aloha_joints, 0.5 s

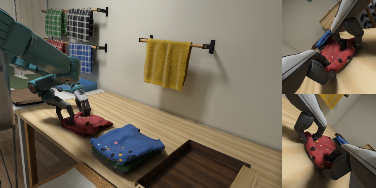R joints 70 -8 -114 80 52 -115 164, 380 -45 21, 9 -19 -98, 41 -89 21, 25, tips 15 29 124, 21 68 125, 4 71 125. L joints 62 12 -78 54 110 -50 -78, 496 -24 20, -1 -21 -98, 8 97 -21, 10, tips 17 -40 120, 20 -62 123, 4 -68 124. Torso joints 314. Base. Camera -101 -885 462, 76 59 -28, 63 -77 8
[1.075, 0.213, -1.362, 0.939, 1.922, -0.876, -1.360, 0.11, 0.017, -0.040, 0.120, 0.020, -0.062, 0.123, 0.004, -0.068, 0.124, 1.218, -0.133, -1.998, 1.403, 0.906, -2.002, 2.864, 0.26, 0.015, 0.029, 0.124, 0.021, 0.068, 0.125, 0.004, 0.071, 0.125, 0.314, 0.000, 0.000, 0.000]

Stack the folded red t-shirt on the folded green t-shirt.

[1.075, 0.212, -1.362, 0.937, 1.922, -0.876, -1.361, 0.20, 0.016, -0.031, 0.123, 0.021, -0.065, 0.125, 0.004, -0.067, 0.125, 1.218, -0.133, -1.999, 1.402, 0.906, -2.001, 2.863, 0.32, 0.015, 0.023, 0.124, 0.021, 0.070, 0.126, 0.004, 0.070, 0.125, 0.314, 0.000, 0.000, 0.000]
